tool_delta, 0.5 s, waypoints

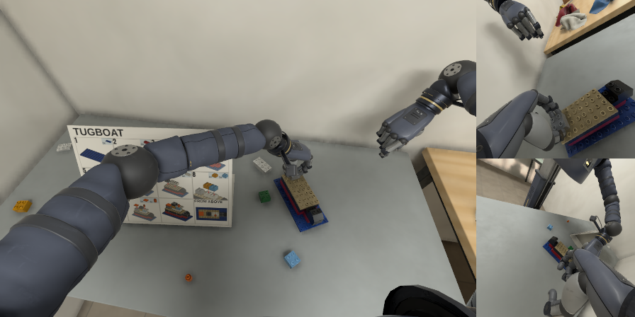R 428 492 398, 0 100 0, -86 0 -51, 25, tips 16 19 106, 16 75 108, 6 44 74, -10 40 66, -22 39 59. L 179 589 396, 3 100 0, -94 3 -33, 26, tips 15 -26 124, 24 -66 125, 7 -67 125, -10 -43 56, -22 -42 51. Base. Camera 665, 0 79 61, 100 0 0

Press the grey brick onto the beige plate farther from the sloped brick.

R500500500500500500501t500501499i500500500m500500500r500500500l500500500 L499499510500500500485t505471490i498515495m499512495r500501500l501501501 B500500500
